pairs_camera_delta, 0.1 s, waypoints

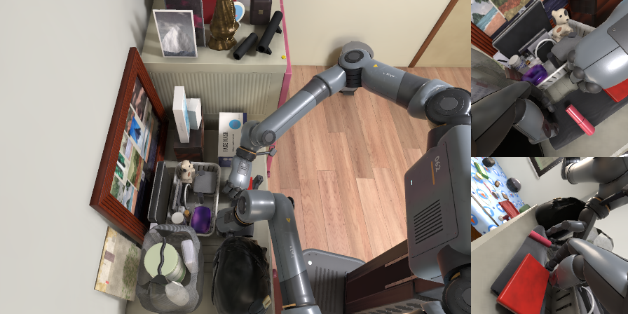R -16 125 1014, -44 63 64, -5 69 -72, 0, tips 14 45 122, 24 51 124, 6 45 64, -14 43 56. L 5 208 949, 29 50 82, 95 -10 -28, 22, tips 17 -28 123, 25 -66 124, 6 -66 125, -14 -66 121. Camera 2058, 2 -51 -86

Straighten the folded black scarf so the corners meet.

R: position x=-1 y=+0 z=+1 thumb thumb_x=+4 thumb_y=+14 thumb_z=-5 index index_x=-1 index_y=-15 index_z=-7 middle middle_x=+0 middle_y=+0 middle_z=+1 ring ring_x=+0 ring_y=+0 ring_z=+0 | L: position x=-8 y=+0 z=+0 rotation rx=+0.1 ry=-0.8 rz=+0.5 thumb thumb_x=+0 thumb_y=+1 thumb_z=+0 index index_x=+0 index_y=+0 index_z=+1 middle middle_x=+0 middle_y=+0 middle_z=+0 ring ring_x=+0 ring_y=+0 ring_z=+0
